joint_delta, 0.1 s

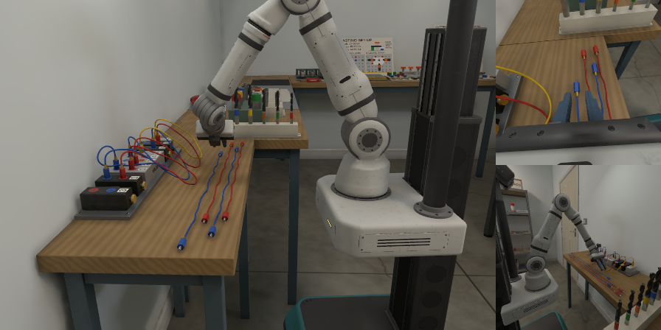R joints 5 22 124 -65 58 -41, 466 -208 60, -7 -76 -64, -100 9 0, 23. Torso joints 362. Base. Camera 397 1028 411, -2 -94 -33, -100 3 -2

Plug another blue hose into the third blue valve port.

R517514498482486507500 B500500500
